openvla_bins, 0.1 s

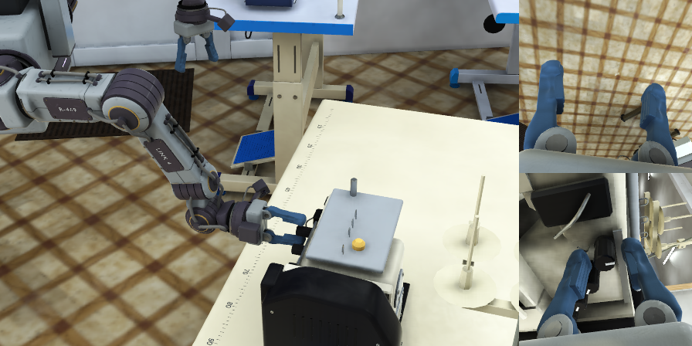R 68 102 1301, 95 16 -28, -1 -86 -51, 29. L -132 -236 1528, 3 87 49, -75 35 -56, 72. Base. Camera 1855, -4 -81 -58

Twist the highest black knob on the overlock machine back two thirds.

119 127 130 128 128 128 103 128 128 128 128 128 128 255 128 128 128
